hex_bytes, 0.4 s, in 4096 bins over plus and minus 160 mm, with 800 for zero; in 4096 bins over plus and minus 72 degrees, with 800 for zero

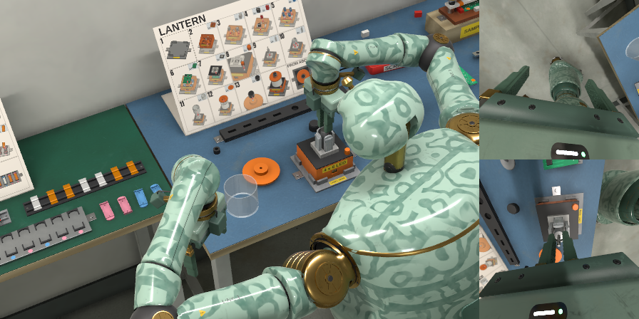R 116 1329 1438, 0 100 0, 54 0 -84, 14. L -154 1254 1008, 0 100 0, 46 0 89, 110. Base. Camera 1471, -5 71 71, 100 7 0

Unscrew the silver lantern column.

8007FA8058007FFA3CFEE800800800800800800000800800800
